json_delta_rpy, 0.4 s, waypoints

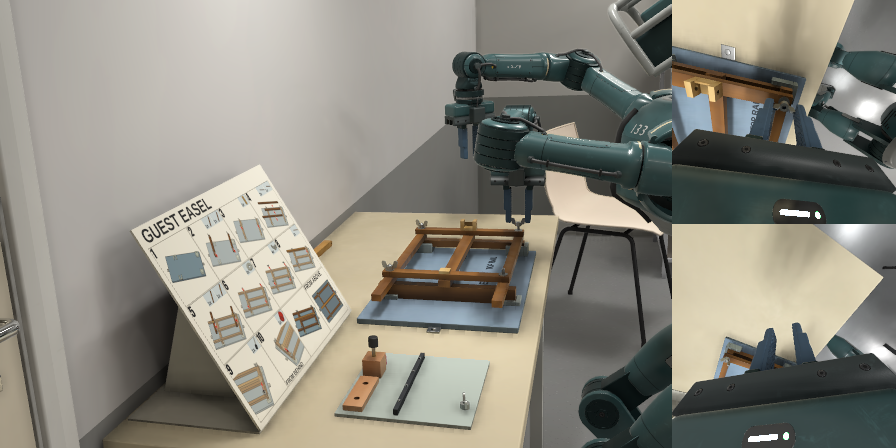R 482 -283 975, 0 -1 -100, -77 -64 1, 24. L 351 -65 875, 0 0 -100, -100 1 0, 29. Base. Camera 214 1632 1323, 30 -92 -26, -95 -29 -6

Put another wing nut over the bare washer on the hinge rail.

{"right": {"rotation": {"roll": 0.3, "pitch": 0.0, "yaw": 0.1}}, "left": {"position": {"x": -0.4, "y": -0.5, "z": -2.4}, "rotation": {"roll": 0.4, "pitch": 0.3, "yaw": 0.0}, "grip": 0.00}, "base": {"forward": -0.1, "left": 0.0, "turn_left": 0.0}}
